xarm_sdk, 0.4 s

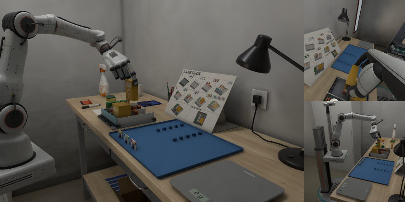R 650 -40 231, 40 -12 -91, -26 -97 1, 55, tips 21 14 177, 21 117 178, 9 64 89, -14 60 79, -31 59 73. Base. Camera -159 -1023 423, 68 70 -23, 71 -70 -2
arm.set_servo_cartesian([650.1, -40.5, 230.7, 179.4, -24.4, -14.6])
arm.set_gripper_position(342)
arm.move_thumb(21.0, 14.3, 176.6)
arm.move_index(21.3, 117.2, 177.9)
arm.move_middle(8.9, 63.9, 88.5)
arm.move_ring(-14.5, 60.1, 79.5)
arm.move_little(-31.1, 59.3, 72.7)
base.move(0.0, 0.0, 0.0)

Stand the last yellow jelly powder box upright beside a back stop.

arm.set_servo_cartesian([648.8, -28.0, 220.3, 179.8, -24.1, -14.6])
arm.set_gripper_position(246)
arm.move_thumb(21.4, 27.6, 175.8)
arm.move_index(22.2, 104.7, 177.1)
arm.move_middle(8.9, 64.0, 88.5)
arm.move_ring(-14.8, 60.7, 79.0)
arm.move_little(-30.5, 59.2, 72.8)
base.move(0.0, 0.1, 0.0)
